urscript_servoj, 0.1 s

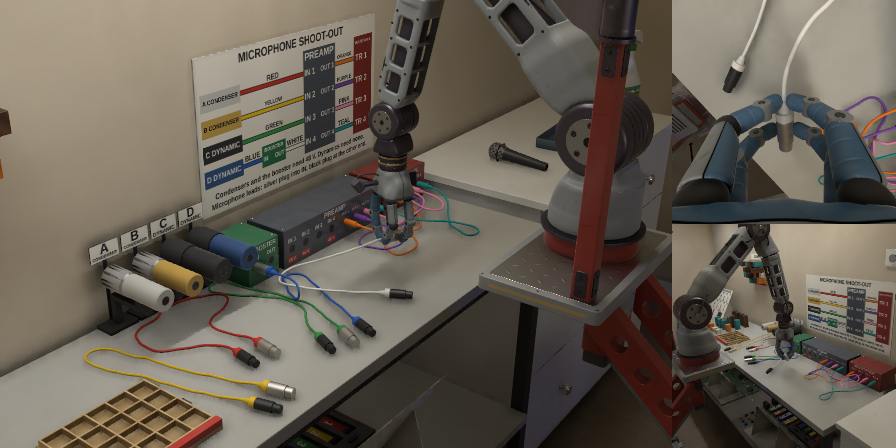R joints 1 40 127 0 13 24, 619 -11 100, -1 0 -100, 90 -44 -1, 2, tips 19 -8 146, 18 10 146, -18 16 146, -18 -14 146. Torso joints 549. Base. Camera -308 1359 866, 56 -72 -41, -79 -62 0
servoj([0.0261, 0.6987, 2.2159, 0.0065, 0.2345, 0.4223])
rq_move(252)
set_thumb([0.019, -0.008, 0.146])
set_index([0.018, 0.010, 0.146])
set_middle([-0.018, 0.016, 0.146])
set_ring([-0.018, -0.014, 0.146])
set_torso([0.549])
set_base([0.000, 0.000, 0.0000])

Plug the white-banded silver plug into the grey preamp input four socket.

servoj([0.0487, 0.7236, 2.1341, -0.0084, 0.2914, -0.0660])
rq_move(255)
set_thumb([0.019, 0.014, 0.134])
set_index([0.018, -0.023, 0.127])
set_middle([-0.018, -0.016, 0.129])
set_ring([-0.018, 0.018, 0.128])
